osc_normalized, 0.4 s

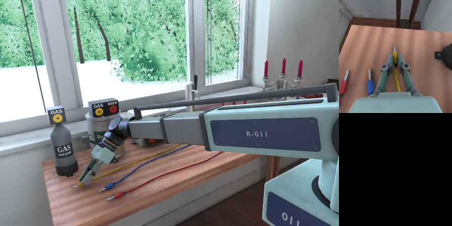R 402 -685 813, 73 12 -67, 16 -99 0, 13. Base. Camera 502 115 1269, -49 -82 -29, -85 52 -5

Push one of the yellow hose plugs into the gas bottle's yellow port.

[0.046, -0.035, 0.259, 0.005, -0.010, -0.433, 1.00, 0.000, 0.000, 0.000]
